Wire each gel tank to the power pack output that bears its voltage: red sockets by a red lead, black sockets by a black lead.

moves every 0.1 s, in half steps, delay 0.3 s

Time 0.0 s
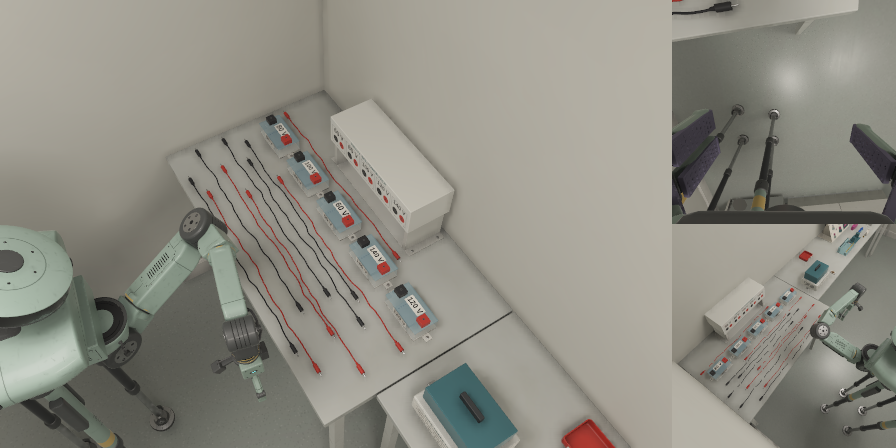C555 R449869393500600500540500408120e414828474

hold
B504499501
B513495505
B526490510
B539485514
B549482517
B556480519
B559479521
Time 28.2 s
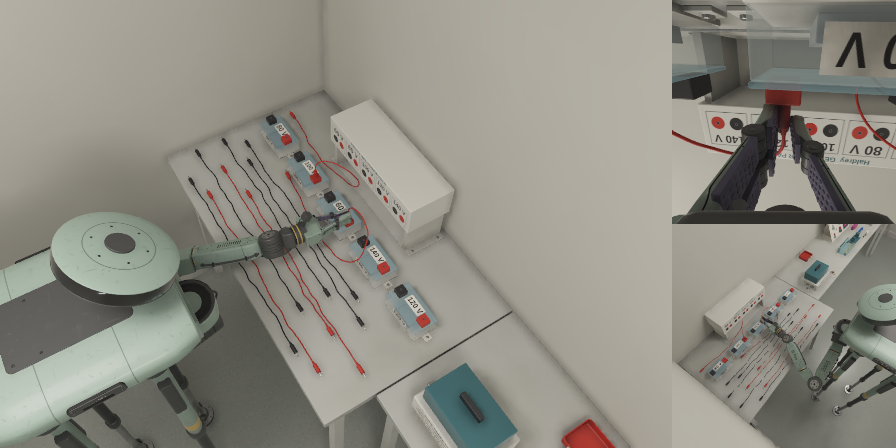C555 R506892532590500544456502590015e363909491

R475492487
R450480476499498502500
R447452478496488509500e457448498
R461430486489478519500
R484424491482466529500e525360585
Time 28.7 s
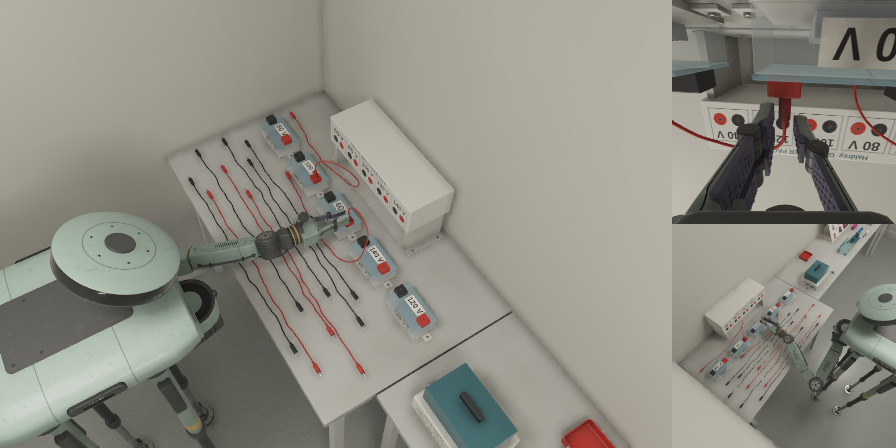C555 R502891530590500544456502590018e361908490

R503432492475456534500e581338609
R516448475470450535500
R518466451466450532500
R517480433462448532500e683364562
R515492425456444530500e676344530
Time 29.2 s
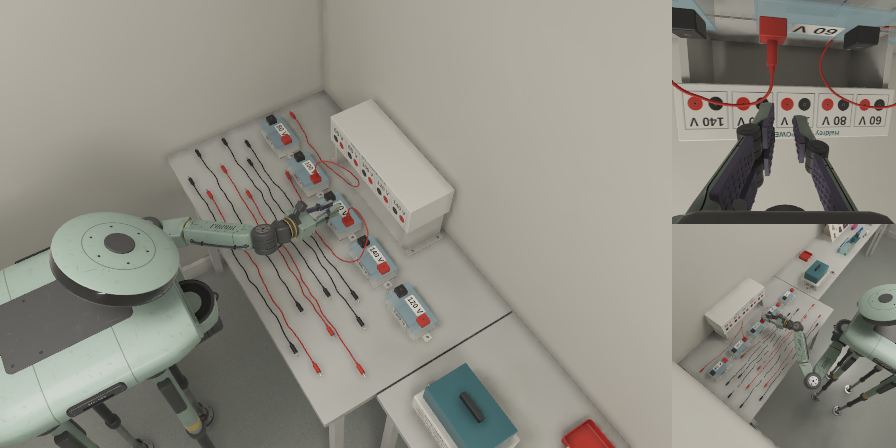C555 R496874527571527565432502574018e362880503

R515500425454444526500e655342494
R519504427451444519500e632366472
R523506428448442514500e614402467
R525508429447444508500e599458476
R526510430448446504500e577476479
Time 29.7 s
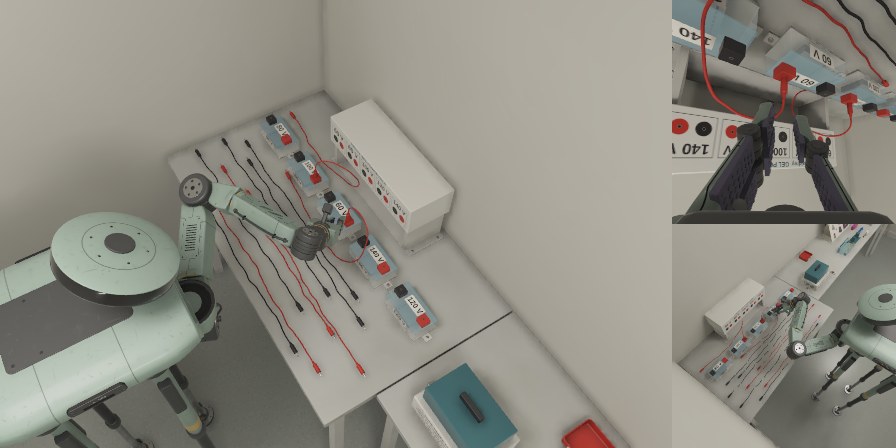C555 R500872509525567570406501533018e404843514

R526514430447446498500e556488484
R529516427447444491500e542512496
R530526428449448485500e527540510
R529540437455452484500e510552517
R523552452463460483500e495556521
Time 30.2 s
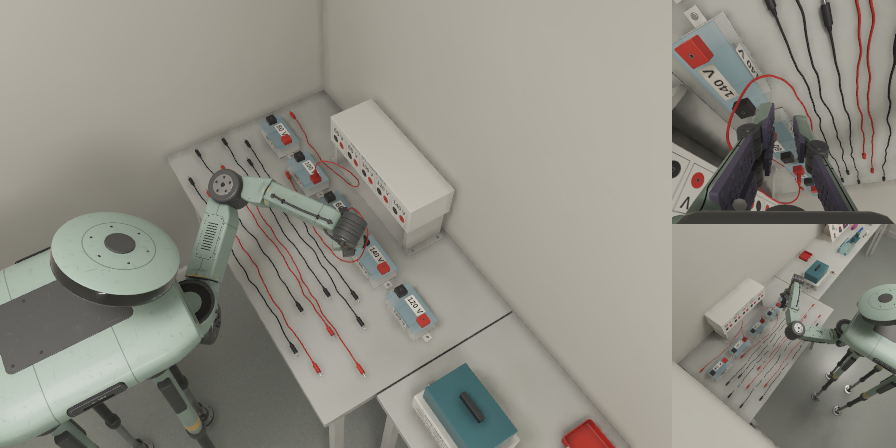C555 R506874490494594534402500481018e428828507

R512556469475472487500e486550519
R504550488
R501536498
hold
hold
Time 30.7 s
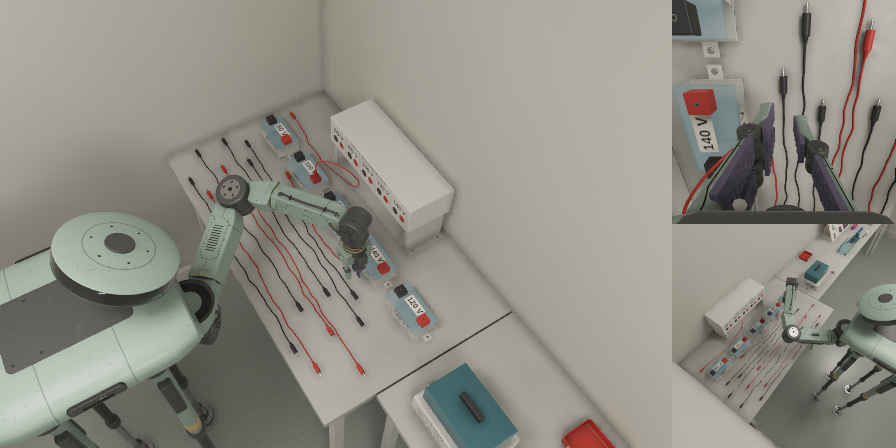C555 R512886477499600500415500448018e431840511

hold
R500504500
R500530500
R500558500
R500574500e497532508
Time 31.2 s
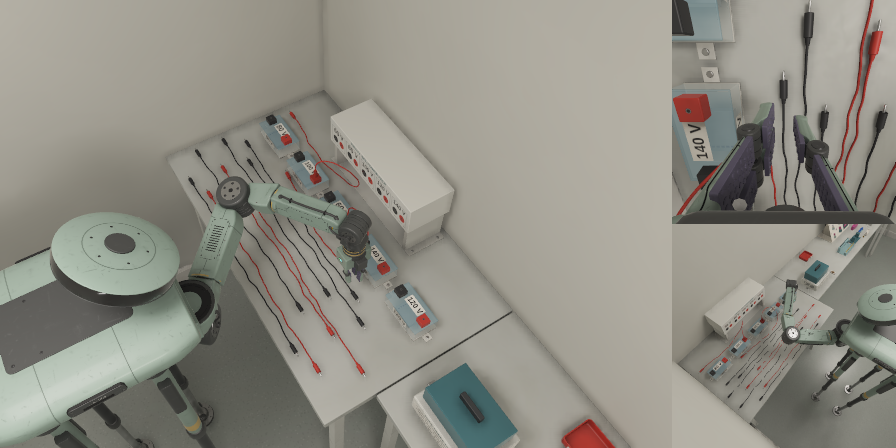C555 R512889477500600500415500448018e430843512

R500574500e498530506
R500560500e495528506
R500546500e496524505
R500530500e495514504
R501520498
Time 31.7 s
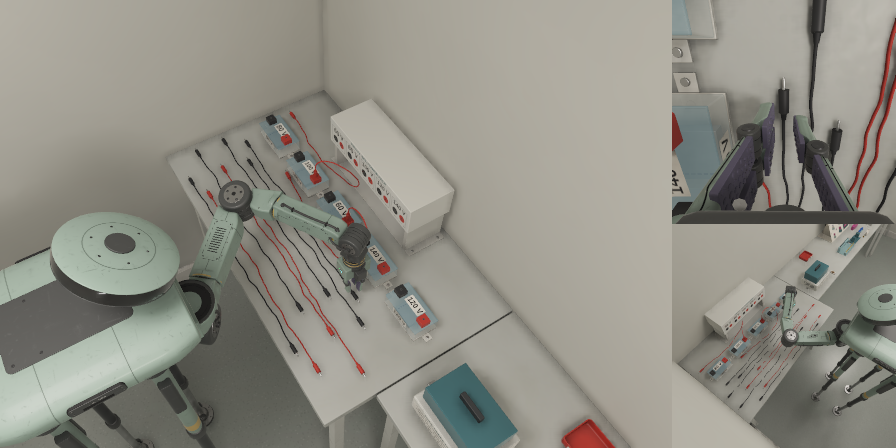C555 R512906477499600500415500448018e430850514

R501510498
R500504500
hold
R500500500501500498481
hold
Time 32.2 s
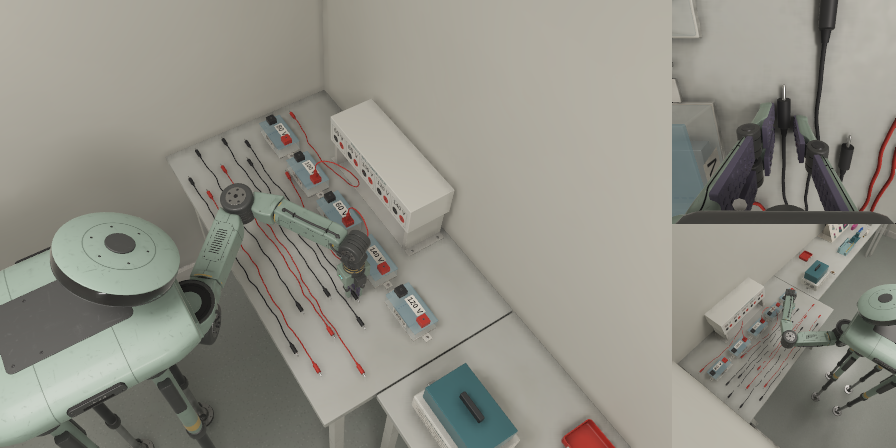C555 R512912476500600500415500448018e430854514

hold
hold
hold
hold
hold
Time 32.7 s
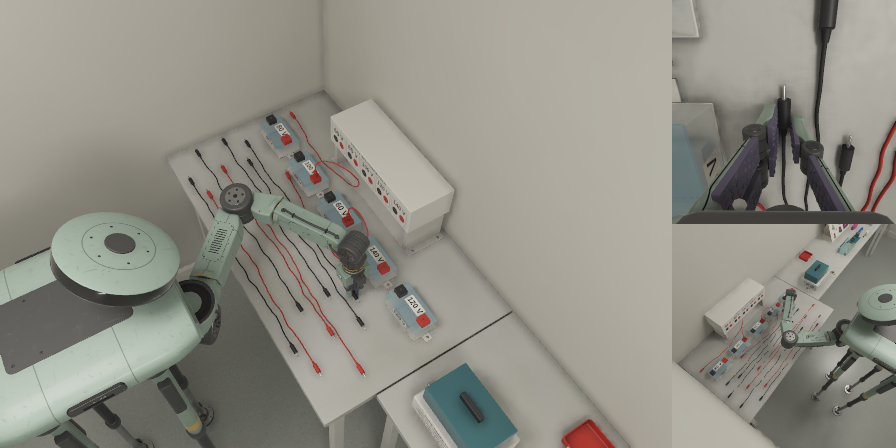C555 R512912476500600501415501448011e430854514

hold
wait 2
R494474508
R488448516500504500500
R487438518497522500500
R487440521500544503500e486476499
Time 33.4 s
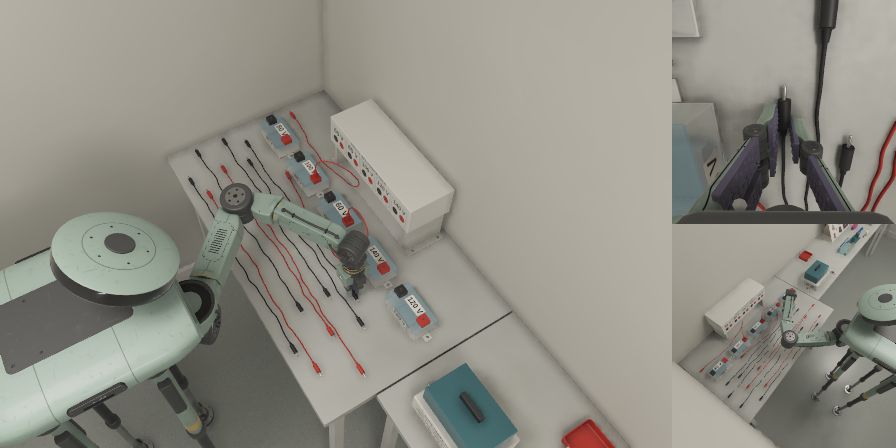C555 R512912476500600501415501448010e430854514

R484436525509554504500e488464496
R477430535521554505500e486450492
R469432549532550506500
R461434563544548505500
R454446573549546501500
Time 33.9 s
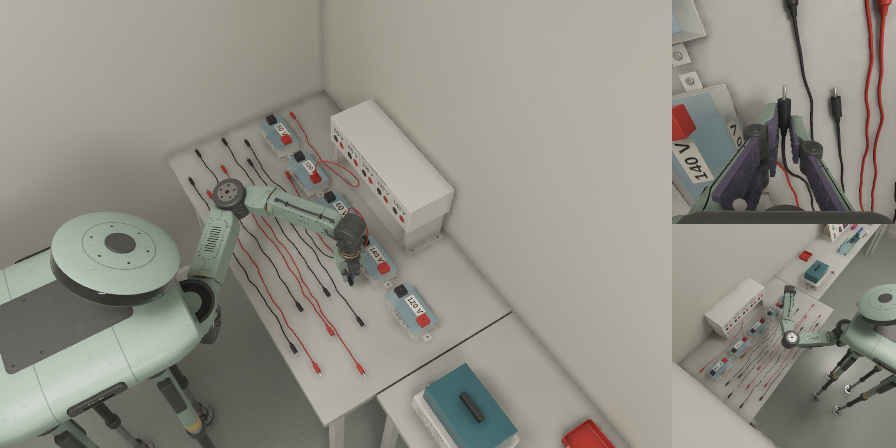C555 R509896482500600503404500473010e426847514

R452462576550542497500e418466494
R451472578549544491500e396482493
R452476576545544489500e377500492
R453478575543544485500e363524487
R455478576544544480500e346546477
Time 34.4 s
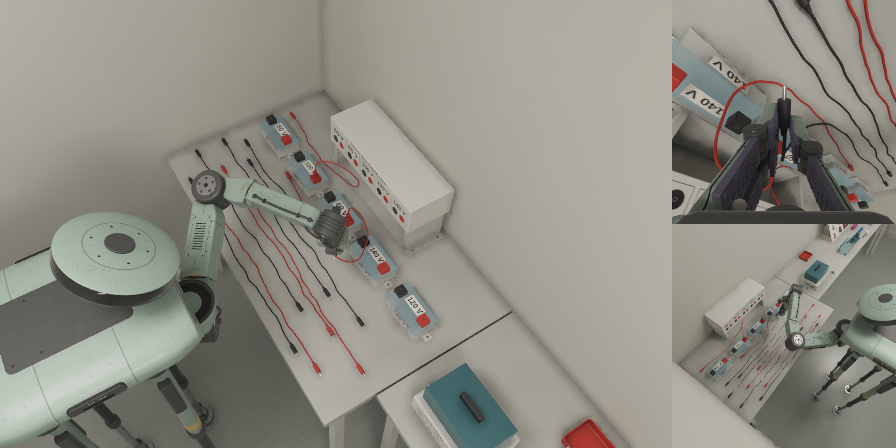C555 R498881499508591540401501517010e412835512

R456478574543544475500e335574461
R456478574540544472500e334598443
R461480581538546468500
R473484584533546465500
R493492591531546461500
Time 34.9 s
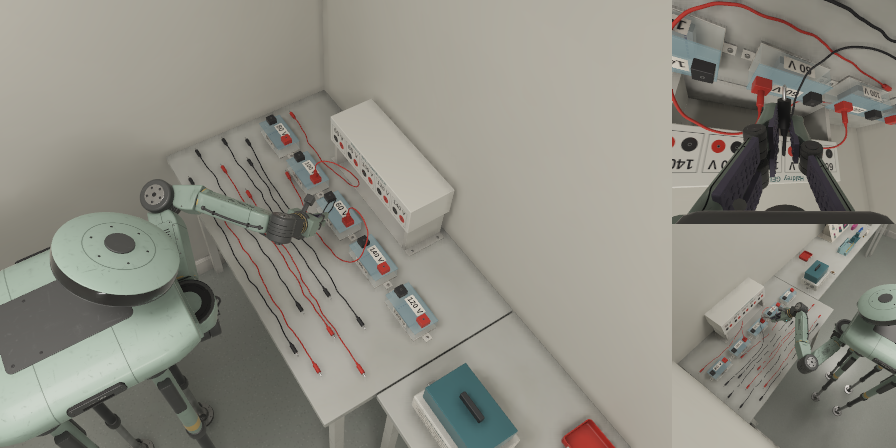C555 R486875519542565563417501555010e374844508

R514502589528544461500
R530516581523538462500
R543526571518534466500
R542536558512528469500
R530548547508522476500
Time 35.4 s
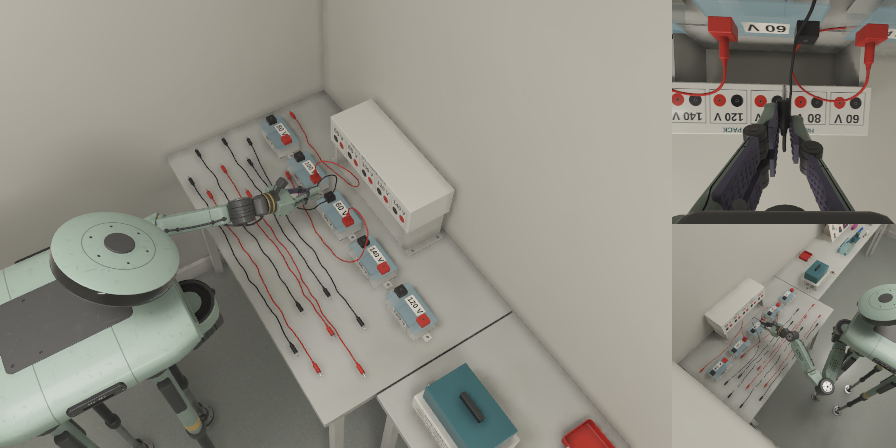C555 R482871542582527551447501585010e346875491

R519554531503514485500
R511548515
R506536505
R502518501
hold
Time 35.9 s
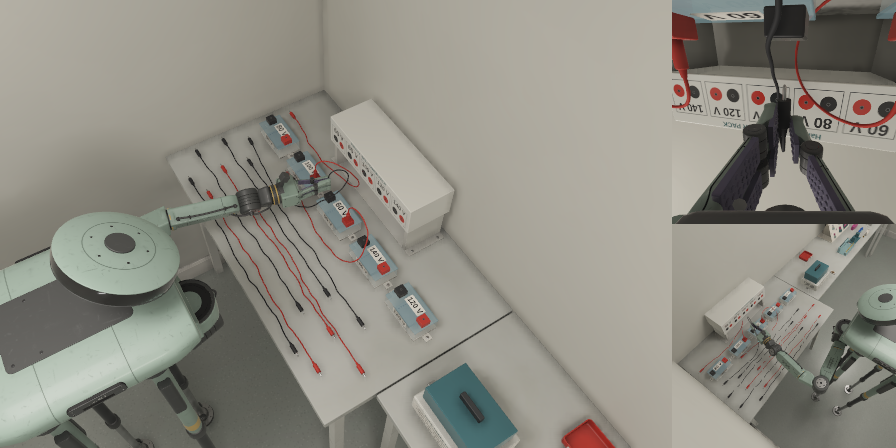C555 R490881556595500531469502595010e352871497

hold
hold
R501506498e501516498
R501510498501500498500
R500512500
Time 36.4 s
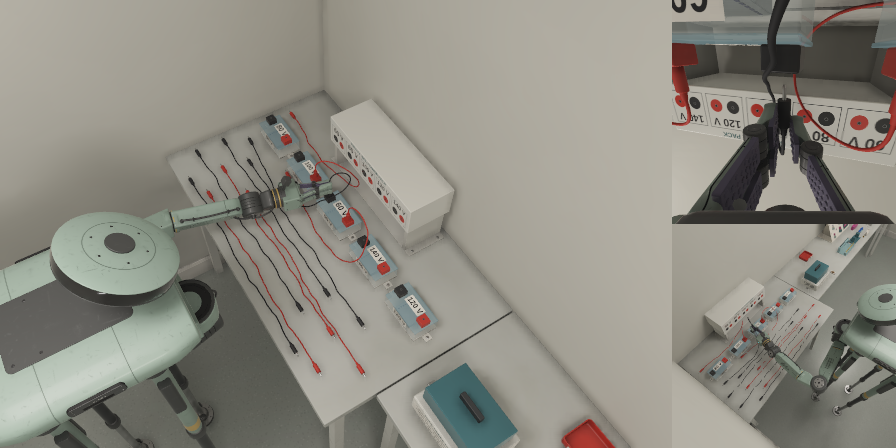C555 R491886556595500531469502595010e353874497

R500510500
R500510500
R500512500
R500512500
R500516500
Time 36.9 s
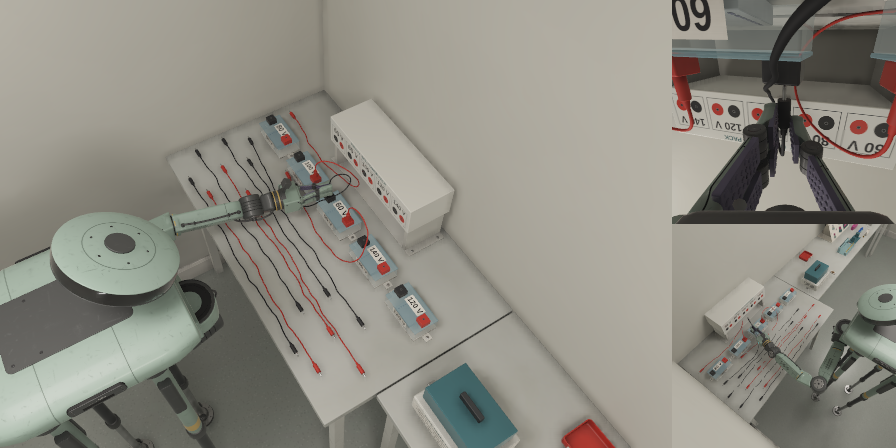C555 R491888556595499531470502595010e353878496

R500524500
R500530500
R500532500
R502530501
R502528501
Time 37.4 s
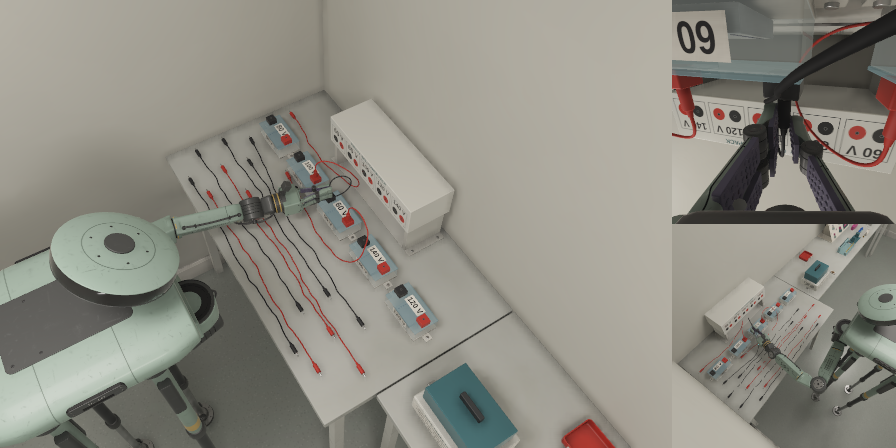C555 R491892556595497530470501595010e353881496

hold
R502520501
R502514501
R502508501
R500502500
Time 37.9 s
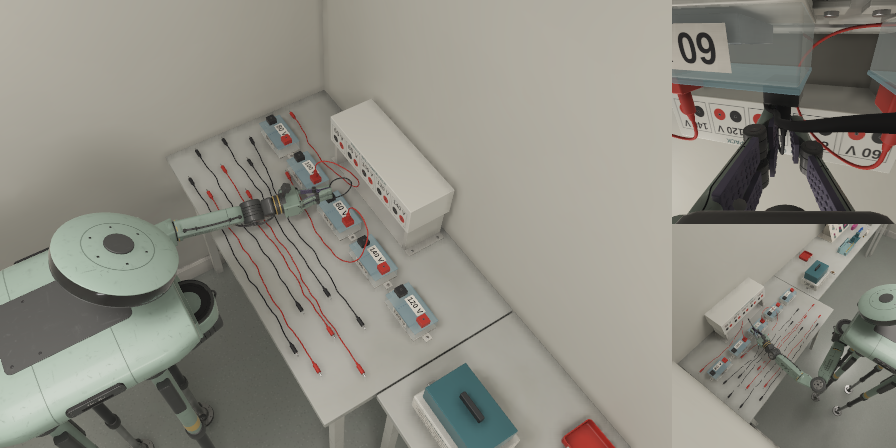C555 R491892556595495530470501595010e353884496

hold
hold
R500502500499500502510
R500502500499500502508
hold
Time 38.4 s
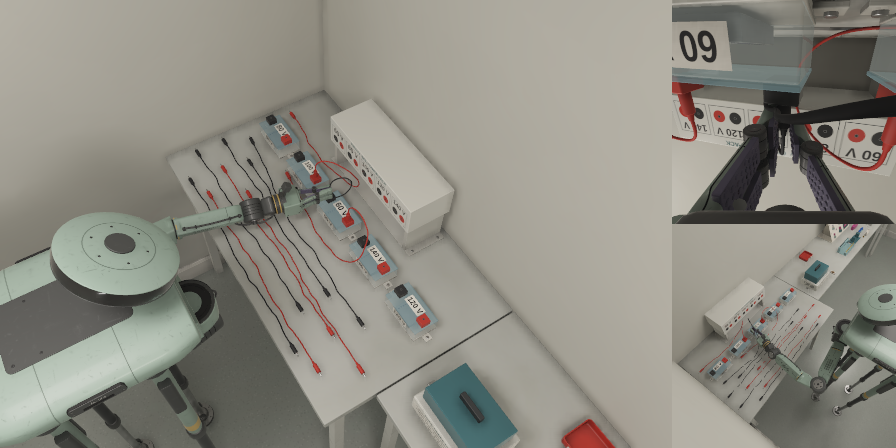C555 R491892556595498530470502595010e353882496

hold
R486496495
R461488486
R444464482499496504500
R446434483497490510500
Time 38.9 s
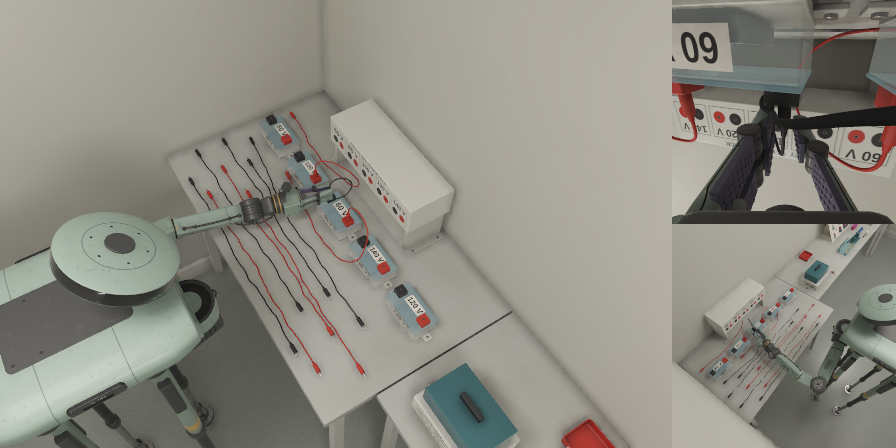C555 R491893556595499530470502595018e353881496

R467418481493482517500
R490416473488470526500e483480485
R510428455485464531500e511484513
R523452435479460532500e535466540
R530476418476456532500e564436564
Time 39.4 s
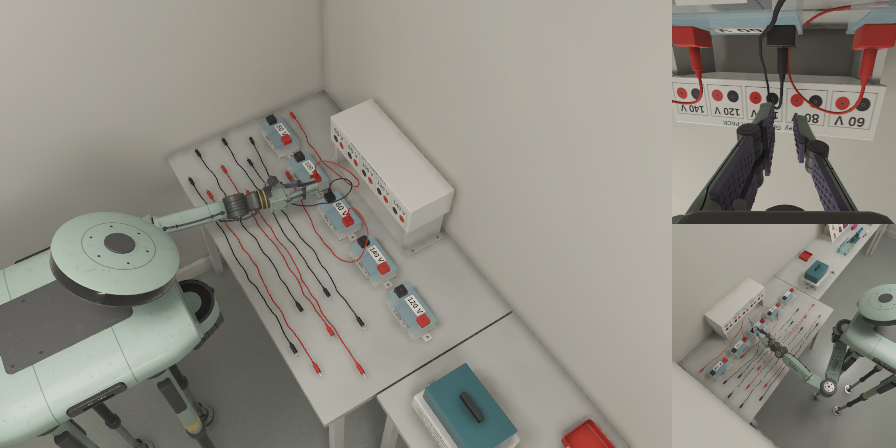C555 R480878551591509540459502591018e343872488

R534496413475454531500e598406579
R538504411470454530500e631382581
R539506409467454528500e657376570
R536506410464454526500e668390551
R536506410463454523500e670410532
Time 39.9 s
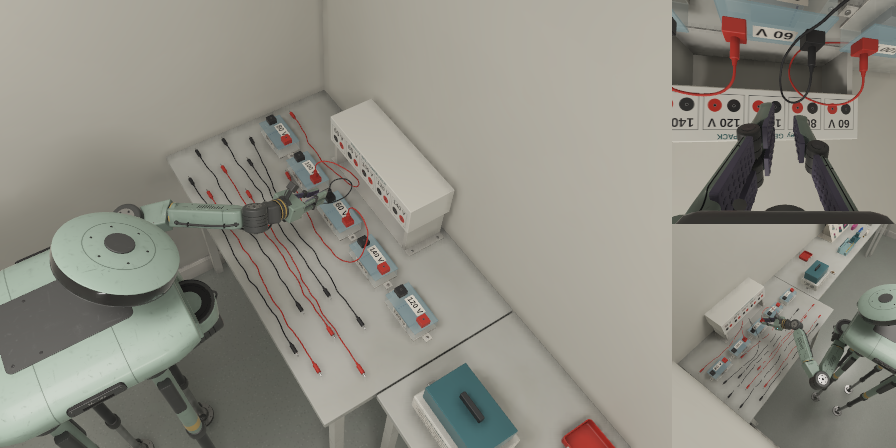C555 R486870532563544565428502569018e355858499

R538506411461454519500e664432516
R538508411458454517500e654452503
R537508408456454513500e634456489
R536508407456454510500e615470485
R537508408456454505500e598492488
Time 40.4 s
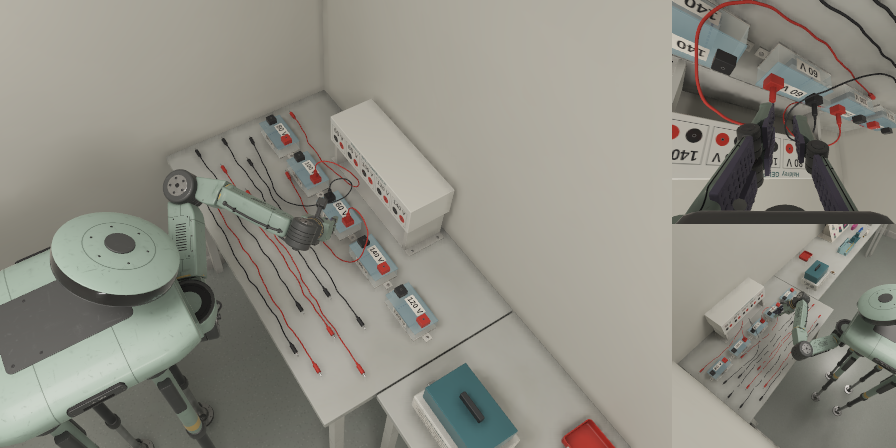C555 R495871508523574563406501533018e396832510

R538510407457454501500e585510492
R540512405458456497500e572516493
R541510403459456492500e557522497
R541512403461456489500e546524499
R544522403462458487500e538524498
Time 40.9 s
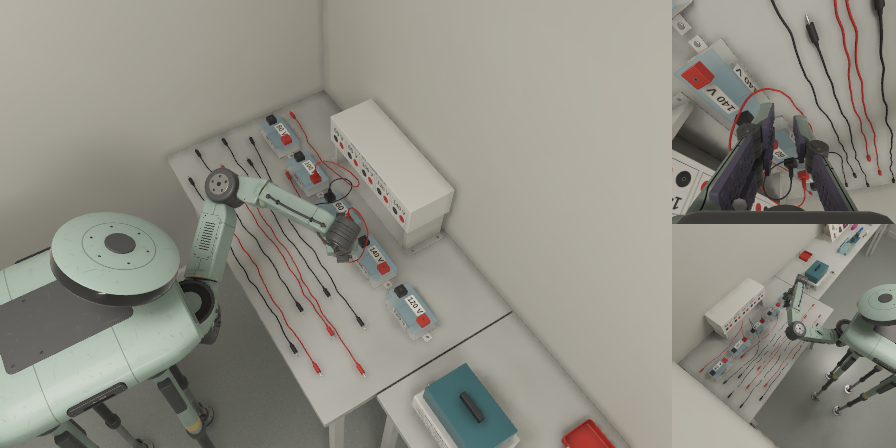C555 R504873483497595532401500490018e426827507

R537534416472462487500
R529550437486468492500e533536502
R518560461495480496500
R509556481498492499500
R501540496
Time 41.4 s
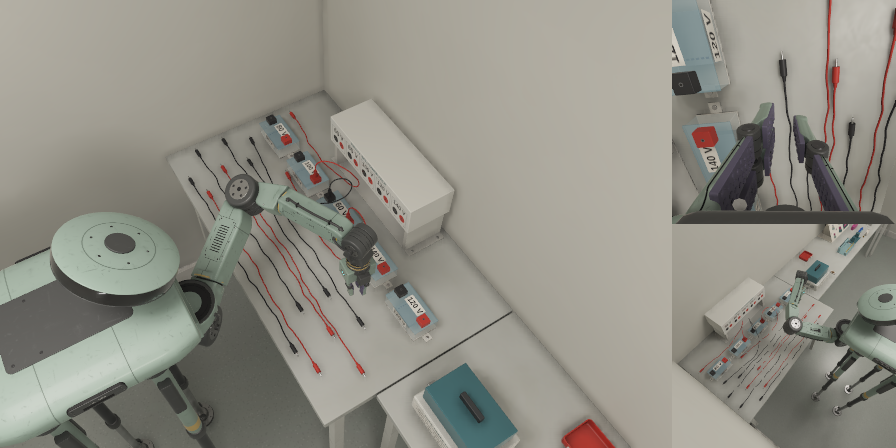C555 R514879458499600501412500453018e439832506

R499518502
hold
R500500500
hold
R500512500
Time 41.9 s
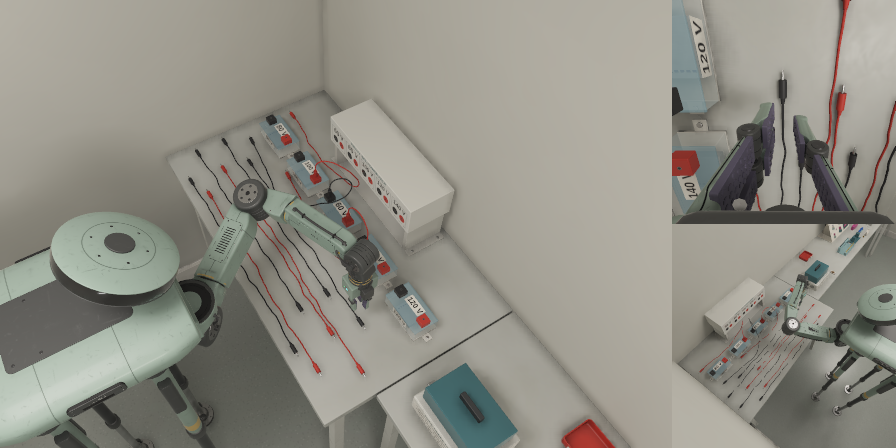C555 R516889454500600500415500448018e443839507

R502538501500498500500
R503564500e502526507
R501576498e502530507
R501570498
R500554500
R500540500
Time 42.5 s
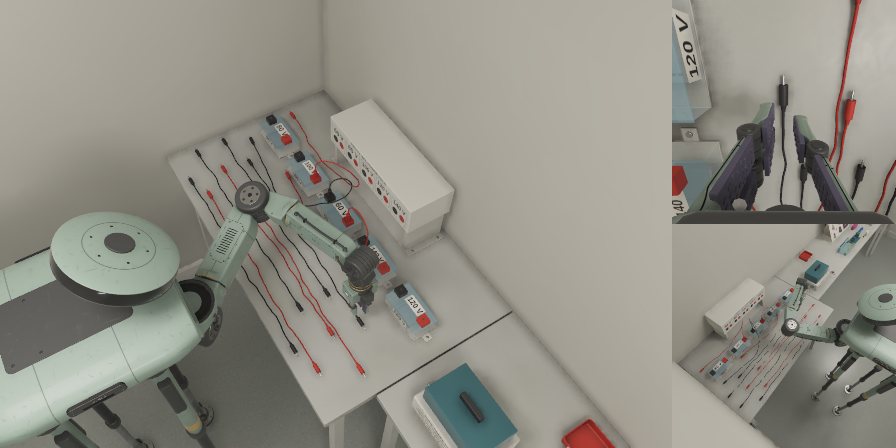C555 R516899454500600500415500447018e444843508

R500528500
R502518501
R500508500
hold
R500500500
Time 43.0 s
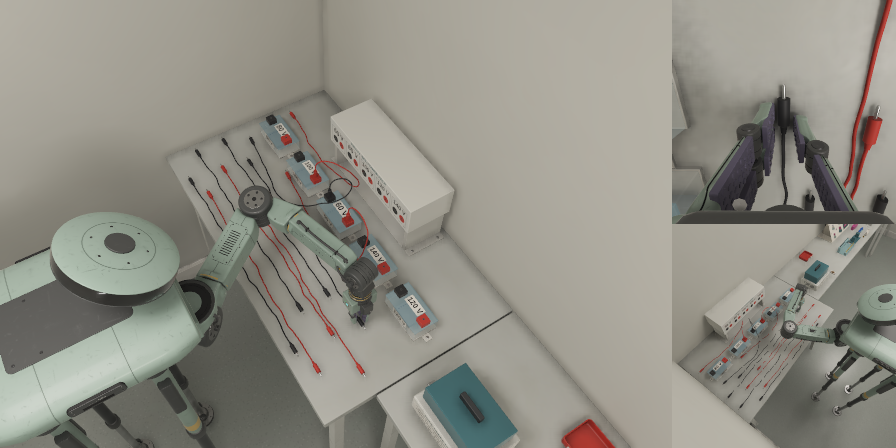C555 R516911454500600500415500447018e444850509

R500500500501500498481
hold
R500500500500500500500
hold
hold
